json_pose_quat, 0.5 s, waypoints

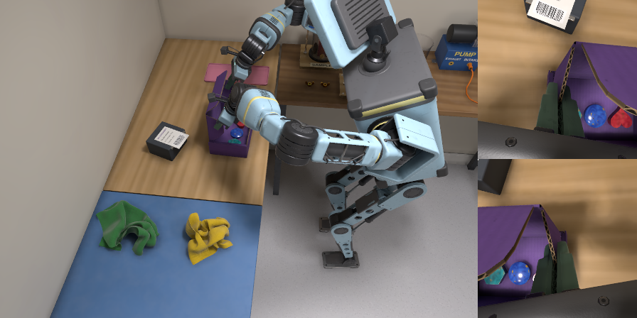R 592 -169 171, 50 4 -87, 9 -100 0, 2. L 613 48 171, 49 -13 -86, -26 -97 0, 2. Base. Camera 448 1000 1207, 6 -61 -79, -100 -6 -3
{"right": {"position": [0.592, -0.169, 0.171], "rotation": [0.010, -0.965, -0.043, -0.259], "gripper": 0.002}, "left": {"position": [0.613, 0.048, 0.171], "rotation": [0.034, 0.956, -0.125, 0.262], "gripper": 0.002}, "base": [0.000, 0.000, 0.000]}

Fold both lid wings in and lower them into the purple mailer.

{"right": {"position": [0.578, -0.157, 0.163], "rotation": [-0.024, -0.937, 0.065, -0.344], "gripper": 0.000}, "left": {"position": [0.597, 0.038, 0.163], "rotation": [0.013, 0.939, -0.015, 0.343], "gripper": 0.000}}
